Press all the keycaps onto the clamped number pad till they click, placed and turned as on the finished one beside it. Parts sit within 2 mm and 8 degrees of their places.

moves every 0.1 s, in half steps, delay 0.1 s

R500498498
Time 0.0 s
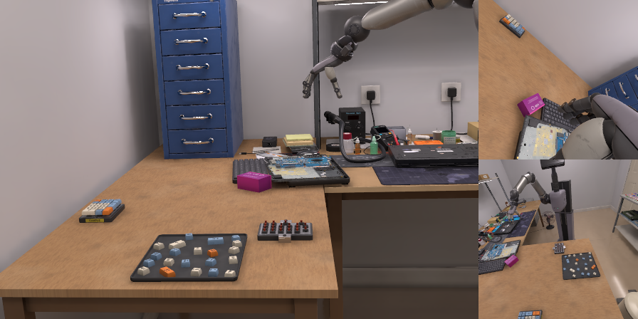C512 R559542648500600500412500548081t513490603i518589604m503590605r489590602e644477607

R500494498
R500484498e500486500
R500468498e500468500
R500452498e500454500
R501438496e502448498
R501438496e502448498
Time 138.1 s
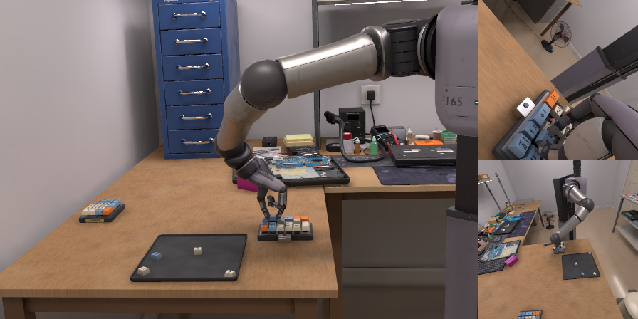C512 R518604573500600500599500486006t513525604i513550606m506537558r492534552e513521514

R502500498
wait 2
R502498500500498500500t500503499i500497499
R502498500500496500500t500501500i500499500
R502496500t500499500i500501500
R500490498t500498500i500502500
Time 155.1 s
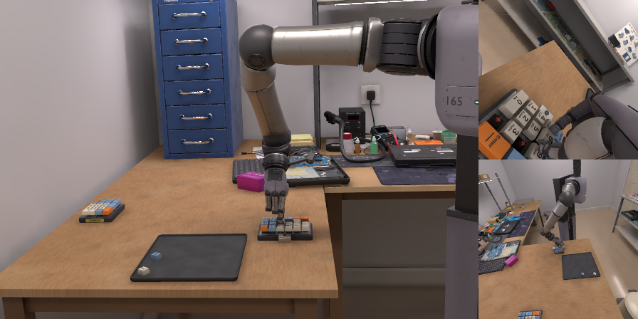C512 R522604568500600500484500401005t513527605i513552606m505537559r492535551e513504545

hold
hold
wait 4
R502498498500498500500t501502500i500498500
Rt500499500i500499500
R500496498t500499500i500502500
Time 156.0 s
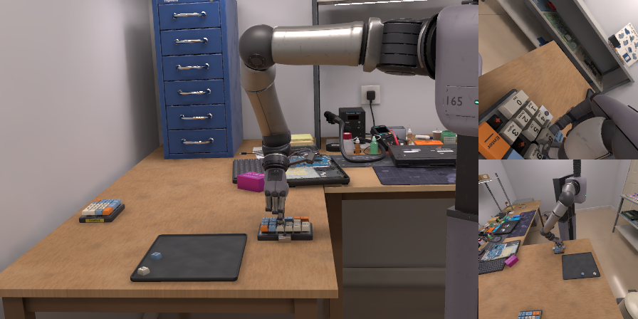C512 R522604568500600500484500401005t513527605i513552606m505537559r492535551e513504545

R500492498t500497500i500503500
R500482498t500497500i500504500
R498474498t500493500i500508500m500500501r500500501
R482478485500504500500m500500502r500499502
R462488470500508500500m500500503r500499503
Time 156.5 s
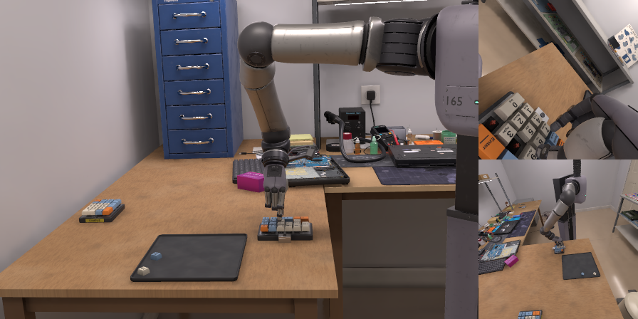C512 R521601567500600500484500401014t513521605i513558606m505537559r492535552e513503543

R429496448500514500500m500500502
R402500430500520500500r500500502
R385500419500524500500i500499500m500500501
R382498415500526500500
R380498414500526500500
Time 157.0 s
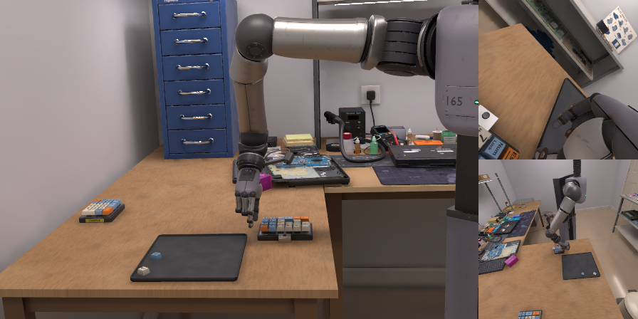C512 R502601555500600500472500404018t513518605i513561606m505537562r492534555e512499535

R382498415500526500500e500492460
R382498415500524502500e502496464
R382498417502524502500
R382500417502526502500
R382506417500526502500
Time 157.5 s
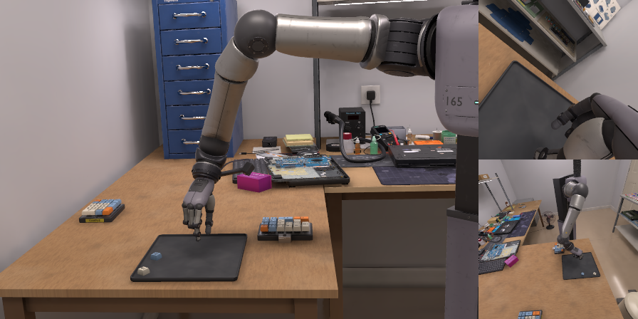C512 R475601537501600500454501411018t513518605i513560606m505537562r492534555e512498525

R382516415500526502500
R385526419500524502500
R409528433500520502500
R438526454500514502500
R469516477
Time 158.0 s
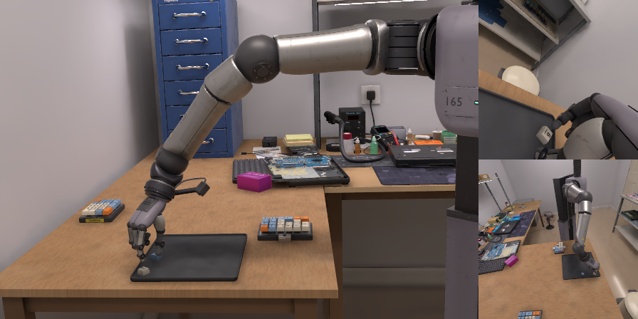C512 R451605520500600500439501421018t513518605i513560606m505537562r492534555e511509518

R489506492
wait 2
R502498500500500500500
hold
R504504501t500506500i500493500
R504514503
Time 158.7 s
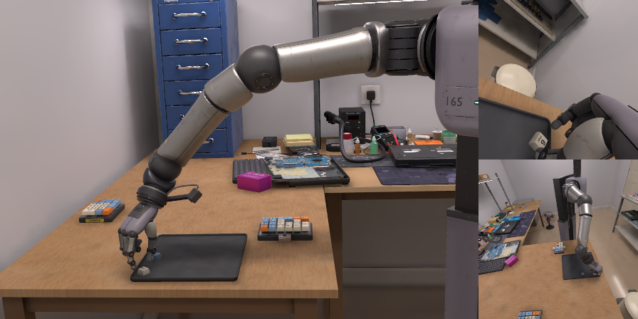C512 R448607519500600500437500422018t513518605i513560606m505537562r492534555e512514518

R504520503t500506499i500493499
R504516503t499505499i500492499
R502508500t499505500
Rt500503500i500497500
Rt501502499i501497499
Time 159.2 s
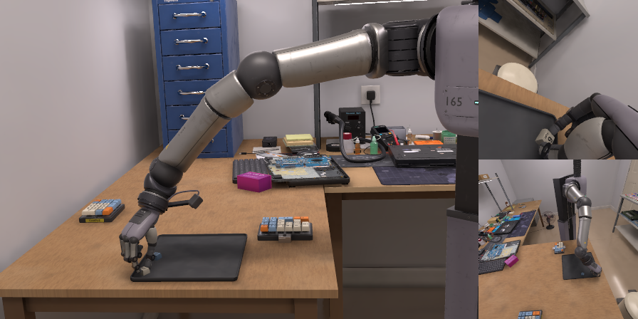C512 R448610519500600500437500422006t512526604i513551606m505537562r492534555e512517519

Rm500500498r500500498
Rm500500497
Rr500500497
Ri500498499m500500498
hold
R504492501
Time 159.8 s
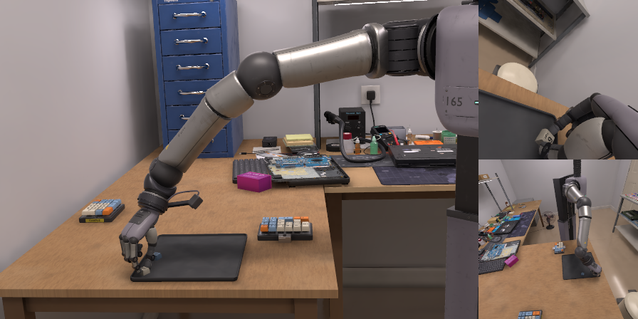C512 R448610519500600500437500422006t513526604i514550605m505537559r492534552e512517519

R502476500
R513460506500498500500
R531450519500494500500
R563452540500488500500
R595462564500482500500
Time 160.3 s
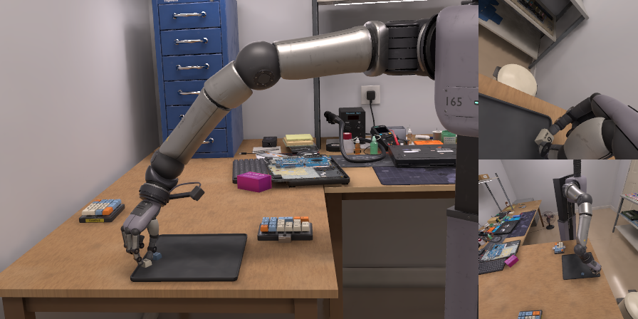C512 R451604521500600500439500421006t513526604i513550605m505537559r492534552e511507518

R619474581498476500500
R630486587498474500500
R632494590500472498500e501466547
R632498590500472498500e500480549
R632498590500472498500
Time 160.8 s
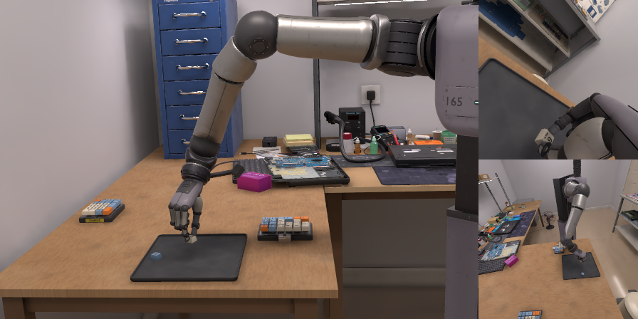C512 R474600537500600500452500412006t513526604i513550605m505537559r492534552e512498524

R632498590500474500500
R632498590500474500500
R632500590500474498500
R632500590500472498500
R632498590500472498500
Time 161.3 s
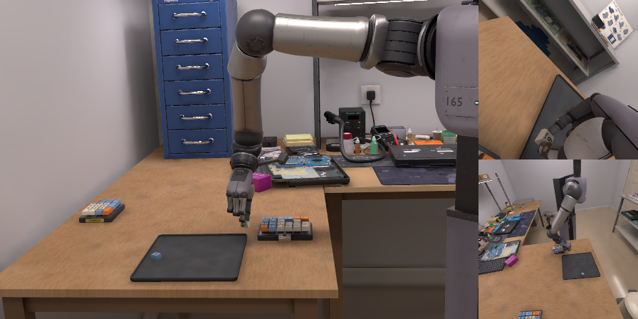C512 R503600556500600500471500404006t513526604i513550605m505537559r492534552e512498535

R613502577500476500500
R586508558500482500500
R551512534
R524508516
hold
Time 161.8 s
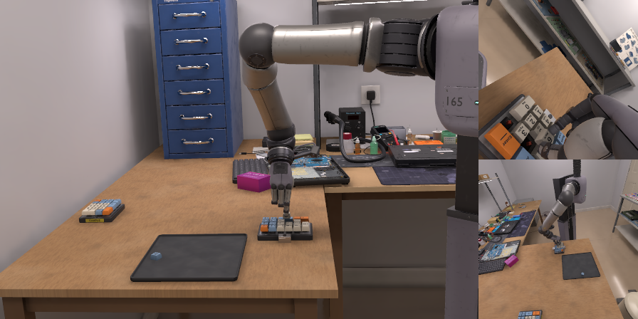C512 R526601571500600500487500401006t513526604i513550605m505537559r492534552e513504546

hold
hold
R500504498
R500508498
R500512498
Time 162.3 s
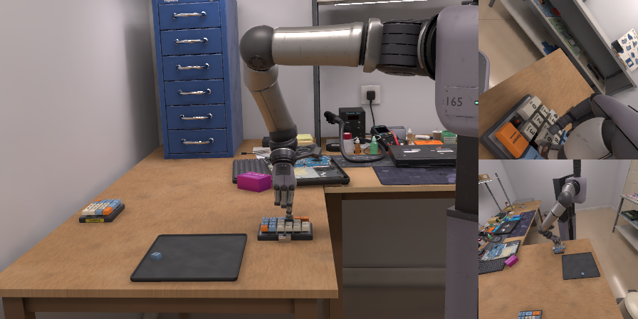C512 R527602572500600500488500401006t513526604i513550605m505537559r492534552e514505547

R502510498
hold
R500502498500498500500
hold
hold
